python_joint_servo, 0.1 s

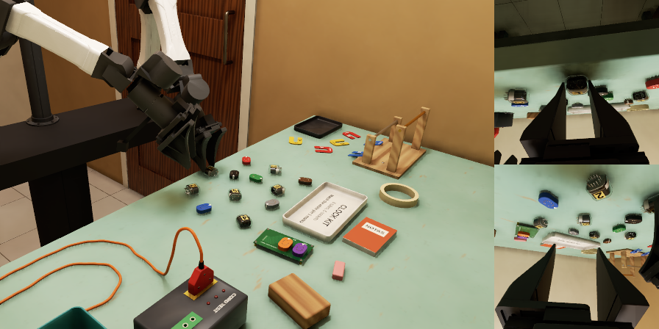R joints 41 40 77 16 93 5, 505 81 107, 59 45 -68, -58 81 3, 53. L joints 18 15 133 -8 102 15, 438 205 21, 65 2 -76, -3 100 -1, 30. Camera 1176 -514 546, -57 69 -45, 75 66 6
right.servo_j([0.714, 0.699, 1.341, 0.274, 1.615, 0.084])
right.gripper.move(0.053)
left.servo_j([0.309, 0.270, 2.324, -0.133, 1.785, 0.267])
left.gripper.move(0.030)

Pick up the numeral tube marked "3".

left.servo_j([0.292, 0.256, 2.296, -0.066, 1.749, 0.296])
left.gripper.move(0.020)
